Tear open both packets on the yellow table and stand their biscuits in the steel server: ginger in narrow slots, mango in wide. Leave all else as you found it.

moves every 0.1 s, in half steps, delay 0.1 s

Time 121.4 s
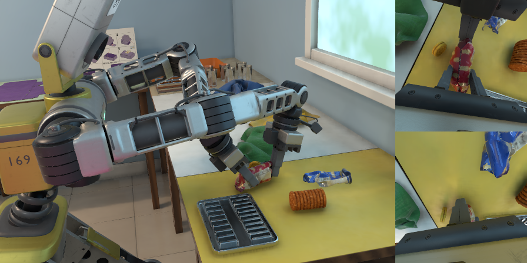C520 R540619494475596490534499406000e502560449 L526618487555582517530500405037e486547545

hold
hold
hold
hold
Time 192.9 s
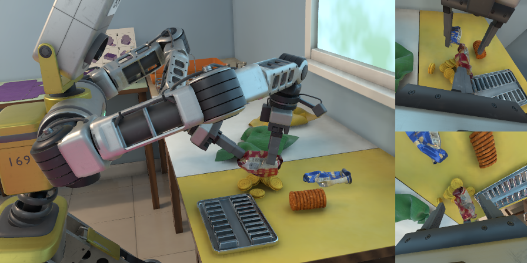C520 R537598480479598505479500402079e504541420 L520598483578560483479500402000e479538559

R497456492
R498450487501494497500
R498456480501482494500
R500472471500466490530
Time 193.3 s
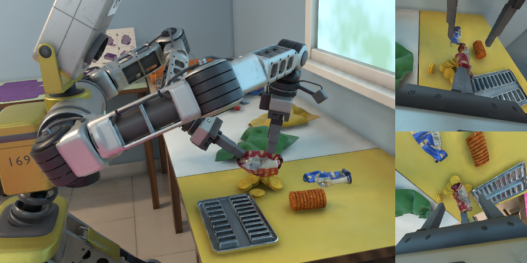C520 R537589478481598504483501402079e503538419 L520598483578560483479500402000e479538559

R502488464500450486500
R503500459502438482500
R502504457504434481500
R503504459505434482500e486494444
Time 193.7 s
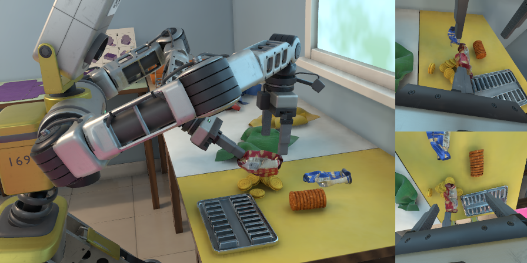C520 R537587470491600500521502402109e501535412 L520598483578560483479500402000e479538559

R503504462507434483500
R503502462510434483500 L507498503501498502500
R500504461513434484500 L516498509
R501504463514432485500 L534494518501494504500
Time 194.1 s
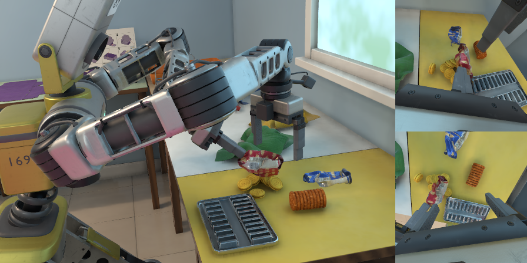C520 R538588461504600505565502424109e499535399 L521598483578561484479501402000e479538559

R499504464514432488500 L556492532501488509500e491494516
R499502464515434490500 L573488539500486510500e491492511
R497502463517434493500 L581490544500484510500
R496502466519434496500 L581496546501484512500
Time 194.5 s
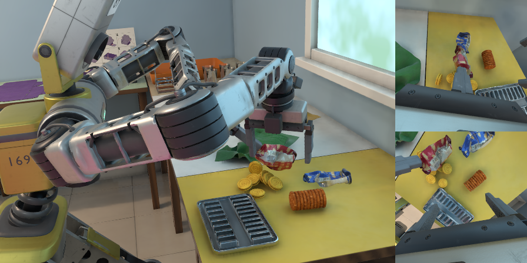C520 R538588454507598519593501464109e495541385 L534596490575565491488500401000e477537562

R494504467519436496500 L578506546502484513500
R495502472517446496500 L576514547501482512500
R495500479511462498500 L572520545501482512500e513514484
R498500489506480501500 L562526537501486509500
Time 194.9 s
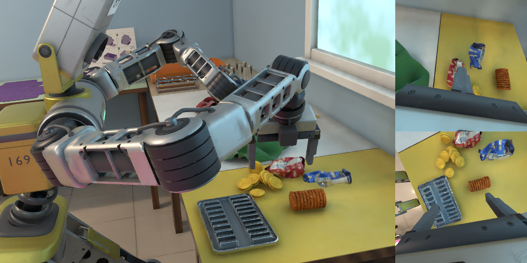C520 R537589447498594533600500506109e491548376 L551598500569572500501500400000e478540562

R499502496503492501500 L544530525501492504500
L529538514501496502500
R500500500 L520540508
L513536501
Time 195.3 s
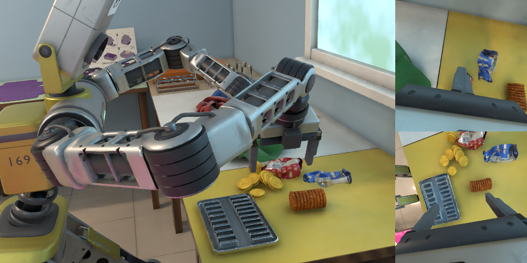C520 R536589446496594535599500512109e490550375 L559605505566575505506501400000e481544559

L507524500500500500500
L504512499
hold
hold
